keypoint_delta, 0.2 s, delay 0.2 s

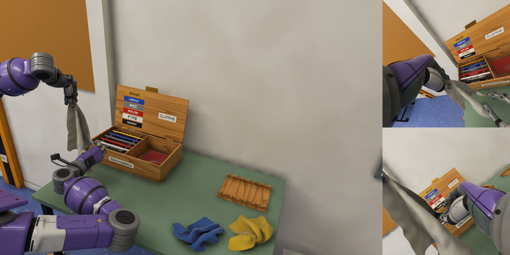R -375 596 945, -34 17 92, 89 -26 38, 21, tips 15 30 124, 21 65 125, 4 66 125, -13 65 121. L -442 425 981, 0 99 14, -6 14 -99, 0, tips 16 -40 125, 21 -51 126, 4 -47 126, -13 -47 122. Base. Camera 787, 3 46 89, 100 -6 0

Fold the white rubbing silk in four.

R491502523505499502497501499t500504500i500498500m500498500r500500500 L500500500t501487496i499508497m501504498r500500500 B500500500
